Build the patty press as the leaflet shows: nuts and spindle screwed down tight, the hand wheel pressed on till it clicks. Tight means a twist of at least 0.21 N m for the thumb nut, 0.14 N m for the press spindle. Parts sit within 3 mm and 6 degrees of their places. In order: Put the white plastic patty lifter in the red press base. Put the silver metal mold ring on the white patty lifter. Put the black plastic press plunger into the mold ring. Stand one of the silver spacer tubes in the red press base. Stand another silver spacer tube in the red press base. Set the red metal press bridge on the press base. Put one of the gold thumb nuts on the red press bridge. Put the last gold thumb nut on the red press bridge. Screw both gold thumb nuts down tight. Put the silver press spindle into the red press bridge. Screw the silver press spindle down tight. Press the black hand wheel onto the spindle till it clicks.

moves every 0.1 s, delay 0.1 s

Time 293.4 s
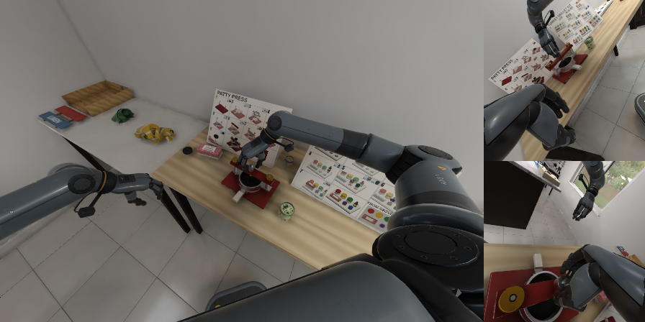C548 R511630359499600500405500470033t517522623i526571624m506572625r487540566e599570307 L420630320500600500419500442033t517478624i526428625m506428624r487460566e374558226

R500499500500458500500
R501500501500458499500
R501500501500458499500e463496521
R500499500500461499500
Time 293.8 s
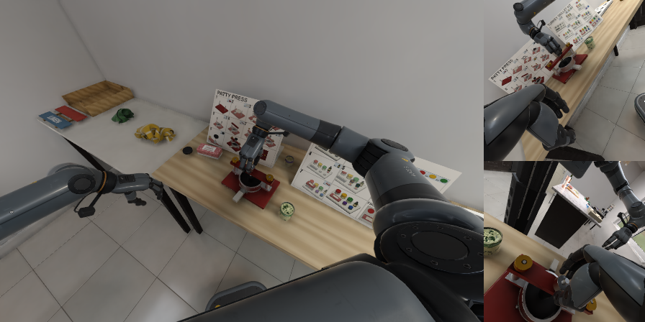C548 R511630359499600500448499415033t517522623i526571624m506572625r487540566e581572318 L420630320500600500419500442033t517478624i526428625m506428624r487460566e374558226

R500499500500475499500
hold
hold
hold
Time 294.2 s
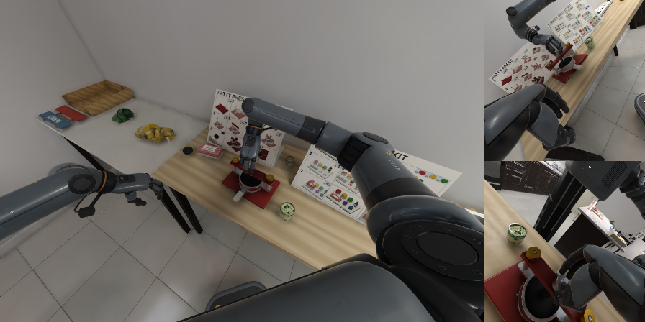C548 R512630359499600499467499405033t517522623i526571624m506572625r487540566e576572321 L420630320500600500419500442033t517478624i526428625m506428624r487460566e374558226

hold
hold
hold
hold
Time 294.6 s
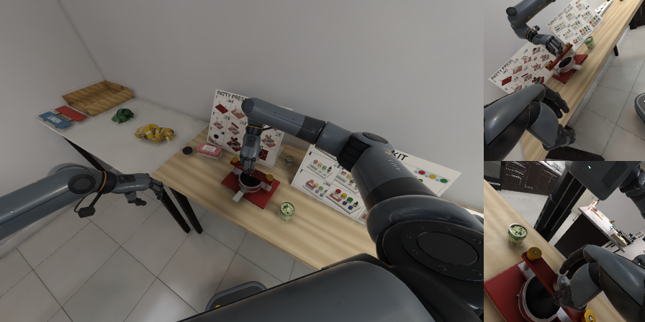C548 R512630359500600499467499405033t517522623i526571624m506572625r487540566e576572321 L420630320500600500419500442033t517478624i526428625m506428624r487460566e374558226

R500501500
hold
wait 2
Rt500505500i500496500m500495500
hold
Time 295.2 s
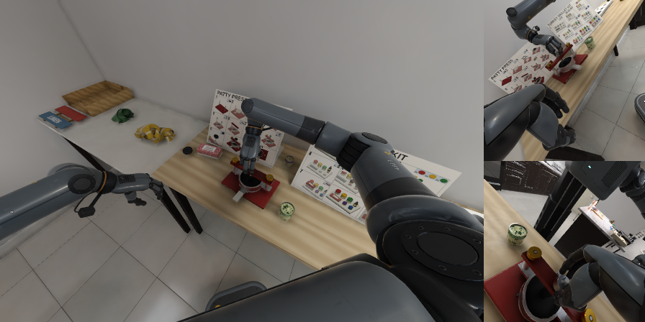C548 R511630359500600499467499405033t517522623i526571624m506572625r487540566e575572321 L420630320500600500419500442033t517478624i526428625m506428624r487460566e374558226

Ri500496500m500495500
Rt500499500i500496500m500496500
Rt501506499i500498500m500497499
Rt502519495i499492498m500492497r500500498
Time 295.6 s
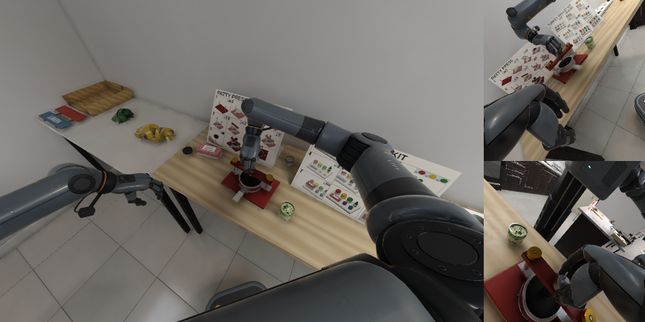C548 R511630359500600499467499405025t517524624i525567625m506566625r487540566e575572321 L420630320500600500419500442033t517478624i526428625m506428624r487460566e374558226

Rt503530490i499487496m500488495r500500497
Rm500489495
R500499499500503500500t503526491i499487496m500488495r500500497
R500499499500517500500t503524492r500500497
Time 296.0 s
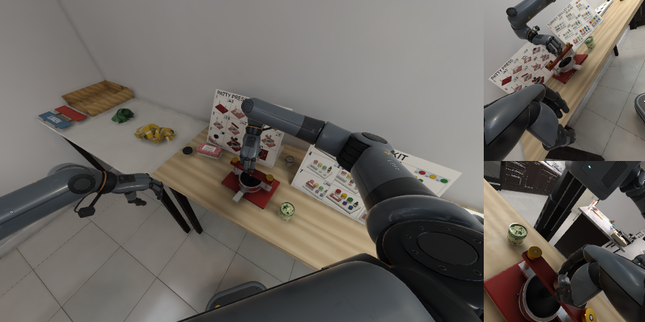C548 R511630359500600499467499406021t516528623i525566624m506565624r487540563e575572320 L420630320500600500419500442033t517478624i526428625m506428624r487460566e374558226

R500499498500533500500t503522493i499489497m500490496
R500499498500540500500t503520494i499490497m500491497r500500497
R499499498500541501500t503518495i499491498m500492498
R499499498500541501500t503517496i499492498m500493498r500501497e535496479
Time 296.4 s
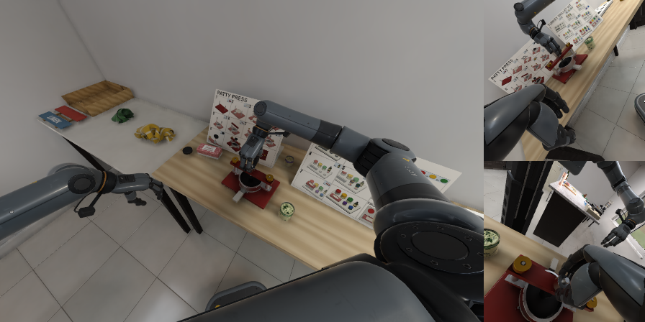C548 R511630359500600499426500432021t516528623i525566624m506565624r487540560e585573316 L420630320500600500419500442033t517478624i526428625m506428624r487460566e374558226

R499499498500541501500t503516496
R499500498500542500500t503514496i499493498m500494497
R499500498500542500500t503513497i500494499m500495498r500501499
R499500498500541501500t503512497i500495498m500496498
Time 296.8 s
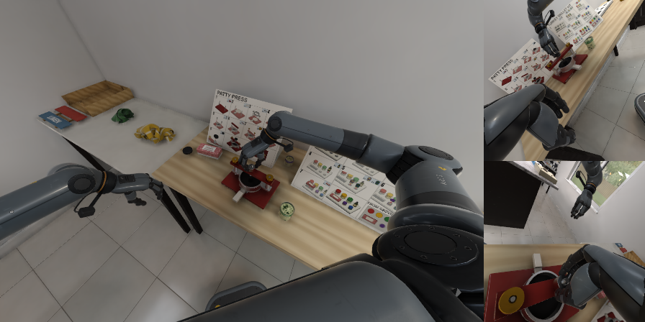C548 R511630359501600500400501497022t516527624i525566625m506565624r487541557e602569305 L420630320500600500419500442033t517478624i526428625m506428624r487460566e374558226

R499500498500541501500r500501499
R498500498501541501500r500501499
R497500498501541501500t503515496i499493498m500494498
R497499498500541501500t503518495i499492498m500492497
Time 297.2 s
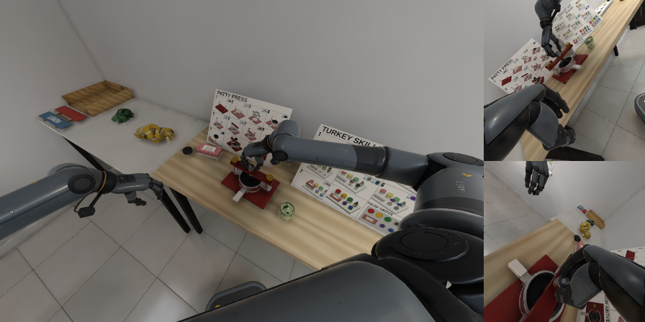C548 R512630359500600500413500549022t516527623i525566624m506565624r486543556e607568300 L420630320500600500419500442033t517478624i526428625m506428624r487460566e374558226

R497499498500542500500t504519494i499491498
R497499499501542500500m500491497
R497499499501542500500t504518495
R497499500501542500500e476528509
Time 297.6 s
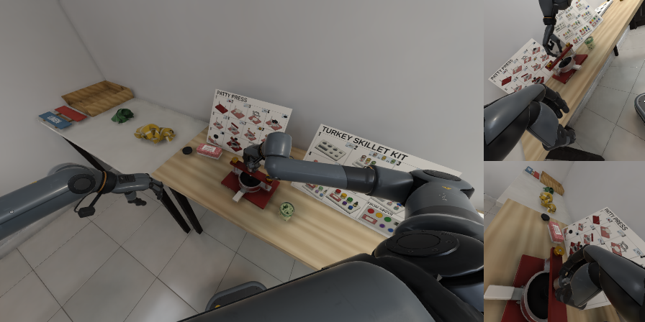C548 R511630359500600500459500591021t516528623i525566624m506565624r486543556e605579297 L419630320500600500419500442033t517478624i526428625m506428624r487460566e373558226

R497499500501539500500
R497498500501524500500
R498498500500508499500t504516496i499492498m500492498
R498499500500501499500
